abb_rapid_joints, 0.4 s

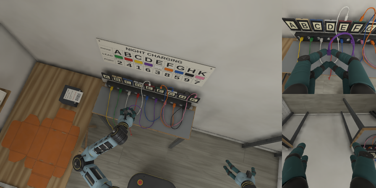R joints 27 75 22 132 -92 109 128, 390 -349 1056, 57 0 -82, 0 100 0, 112, tips 19 -66 131, 19 66 131, -19 66 131, -19 -66 131. L joints 42 60 -17 127 49 -90 132, 536 300 1002, 77 3 -64, 5 -100 1, 5, tips 19 11 129, 19 -11 130, -19 -5 130, -19 5 130. Torso joints 569. Base. Camera 249 139 2227, 32 10 -94, 28 -96 0
T_ROB_R: MoveAbsJ [26.9,75.4,21.5,132.3,-92.1,109.4,128.2], vmax, fine, tool0;
T_ROB_R: g_MoveTo 111.7;
T_ROB_R: Set_thumb [18.6,-65.9,131.1];
T_ROB_R: Set_index [18.6,65.8,131.2];
T_ROB_R: Set_middle [-18.6,65.8,131.2];
T_ROB_R: Set_ring [-18.6,-65.8,131.2];
T_ROB_L: MoveAbsJ [42.2,59.7,-17.5,126.5,49.1,-90.2,131.5], vmax, fine, tool0;
T_ROB_L: g_MoveTo 5.2;
T_ROB_L: Set_thumb [18.5,10.6,129.4];
T_ROB_L: Set_index [18.6,-10.8,130.4];
T_ROB_L: Set_middle [-18.6,-4.8,129.6];
T_ROB_L: Set_ring [-18.6,4.7,129.6];
Set_torso [568.5];
Set_base [0.0,0.0,0.0];

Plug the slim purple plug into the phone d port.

T_ROB_R: MoveAbsJ [26.8,75.3,21.7,132.3,-92.2,109.5,128.1], vmax, fine, tool0;
T_ROB_R: Set_thumb [18.6,-65.8,131.2];
T_ROB_R: Set_index [18.6,65.7,131.2];
T_ROB_R: Set_middle [-18.6,65.7,131.2];
T_ROB_R: Set_ring [-18.6,-65.7,131.2];
T_ROB_L: MoveAbsJ [55.2,45.8,-26.8,102.3,39.9,-80.0,117.8], vmax, fine, tool0;
T_ROB_L: g_MoveTo 0.0;
T_ROB_L: Set_thumb [18.5,-10.5,118.3];
T_ROB_L: Set_index [18.6,24.2,106.4];
T_ROB_L: Set_middle [-18.6,25.6,106.7];
T_ROB_L: Set_ring [-18.6,-25.6,106.6];
Set_base [0.0,-0.1,0.0];
